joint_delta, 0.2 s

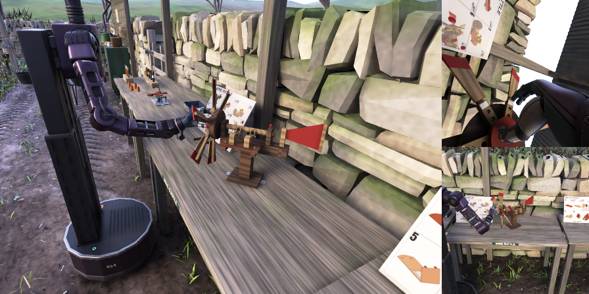R joints 5 35 -23 80 -113 -47 92, 543 -349 241, 75 -66 1, 48 56 68, 53, tips 12 3 104, 20 68 105, 5 68 105, -8 34 55, -18 32 50. Torso joints 806. Base. Camera 238 -1351 617, 31 84 -44, 94 -33 3

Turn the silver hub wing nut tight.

R508495501510503508491486t512534494i500500500m500500500r500500499l500500500 B500500500
